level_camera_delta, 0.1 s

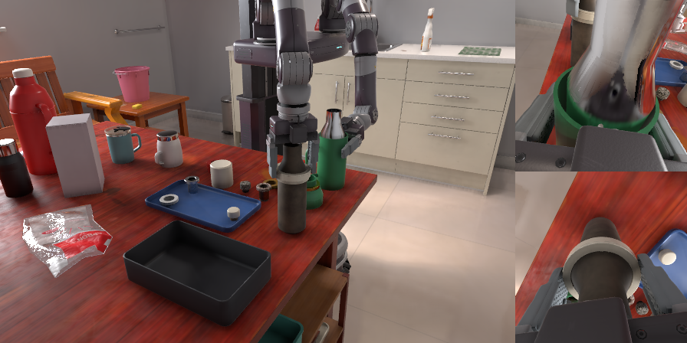R 70 350 781, -1 100 0, -98 0 -22, 82. L 195 390 1006, -63 22 -74, -76 0 65, 87. Base. Camera 1252, -1 41 91, 100 3 0

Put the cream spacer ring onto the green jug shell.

R500490500500500500495 L500500500500500500486
